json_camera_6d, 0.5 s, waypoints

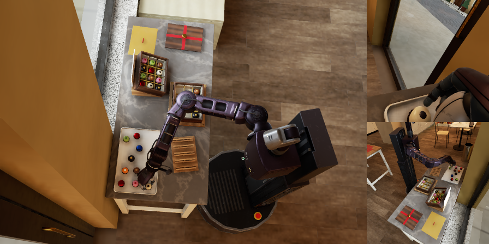R -163 297 1829, 7 55 83, -79 54 -29, 17, tips 13 19 105, 13 60 106, 5 37 62, -8 34 55, -18 33 50. Base. Camera 2683, 8 -34 -94
{"arm": {"position": [-0.163, 0.297, 1.829], "rotation": [0.607, 0.641, -0.470, -0.792, 0.539, -0.288], "gripper": 0.017, "thumb": [0.013, 0.019, 0.105], "index": [0.013, 0.060, 0.106], "middle": [0.005, 0.037, 0.062], "ring": [-0.008, 0.034, 0.055], "little": [-0.018, 0.033, 0.050]}, "base": [0.000, 0.000, 0.000]}

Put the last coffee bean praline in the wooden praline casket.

{"arm": {"position": [-0.164, 0.299, 1.834], "rotation": [0.607, 0.642, -0.469, -0.792, 0.538, -0.289], "gripper": 0.000, "thumb": [0.013, 0.027, 0.104], "index": [0.013, 0.052, 0.105], "middle": [0.005, 0.037, 0.059], "ring": [-0.008, 0.034, 0.053], "little": [-0.018, 0.034, 0.048]}, "base": [0.000, 0.000, 0.000]}
